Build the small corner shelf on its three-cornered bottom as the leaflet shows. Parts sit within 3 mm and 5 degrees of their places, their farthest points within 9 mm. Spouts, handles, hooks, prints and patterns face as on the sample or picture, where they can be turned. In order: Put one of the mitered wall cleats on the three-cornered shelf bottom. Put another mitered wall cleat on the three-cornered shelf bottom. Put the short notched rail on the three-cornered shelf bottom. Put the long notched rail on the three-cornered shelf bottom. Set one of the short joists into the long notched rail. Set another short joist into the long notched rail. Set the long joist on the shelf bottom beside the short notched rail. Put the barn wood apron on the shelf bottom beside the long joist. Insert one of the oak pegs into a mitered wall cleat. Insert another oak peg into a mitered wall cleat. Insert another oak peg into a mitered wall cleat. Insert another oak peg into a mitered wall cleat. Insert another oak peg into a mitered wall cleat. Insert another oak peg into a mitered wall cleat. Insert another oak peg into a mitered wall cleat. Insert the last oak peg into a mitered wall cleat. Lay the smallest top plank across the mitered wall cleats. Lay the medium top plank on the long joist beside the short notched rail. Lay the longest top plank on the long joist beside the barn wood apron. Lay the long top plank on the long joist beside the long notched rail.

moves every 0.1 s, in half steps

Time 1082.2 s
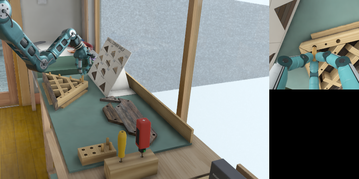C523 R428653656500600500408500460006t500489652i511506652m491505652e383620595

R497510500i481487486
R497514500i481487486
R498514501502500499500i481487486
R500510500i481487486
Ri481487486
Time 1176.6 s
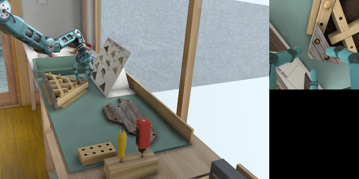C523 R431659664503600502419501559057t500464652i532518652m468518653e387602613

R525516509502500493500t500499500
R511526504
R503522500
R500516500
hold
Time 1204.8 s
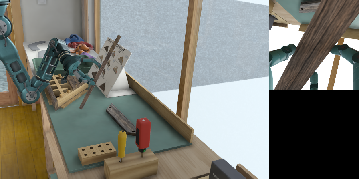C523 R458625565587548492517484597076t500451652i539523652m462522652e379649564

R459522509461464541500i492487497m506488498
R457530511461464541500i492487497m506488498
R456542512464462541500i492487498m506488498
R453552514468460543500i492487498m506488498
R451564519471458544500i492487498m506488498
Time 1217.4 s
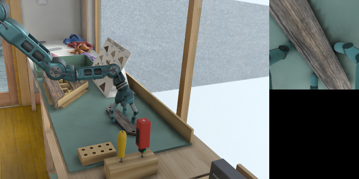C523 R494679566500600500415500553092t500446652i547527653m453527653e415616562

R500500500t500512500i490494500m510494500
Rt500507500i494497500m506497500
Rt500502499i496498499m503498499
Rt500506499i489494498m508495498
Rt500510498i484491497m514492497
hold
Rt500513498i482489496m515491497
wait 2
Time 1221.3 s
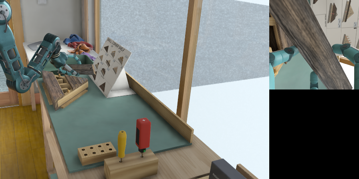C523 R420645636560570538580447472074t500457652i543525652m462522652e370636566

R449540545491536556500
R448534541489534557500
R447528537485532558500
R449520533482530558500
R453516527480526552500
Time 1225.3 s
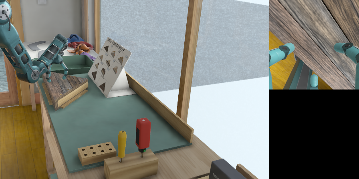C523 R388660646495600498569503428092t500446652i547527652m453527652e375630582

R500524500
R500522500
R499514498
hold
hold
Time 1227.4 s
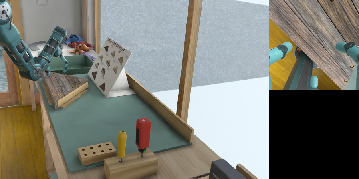C523 R388648646496600499569502428100t500442652i550529652m450529652e377628586

hold
hold
hold
hold
hold
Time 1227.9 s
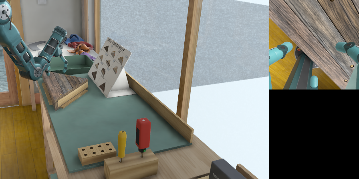C523 R388648646496600499569502428100t500442652i550529652m450529652e377628586

done
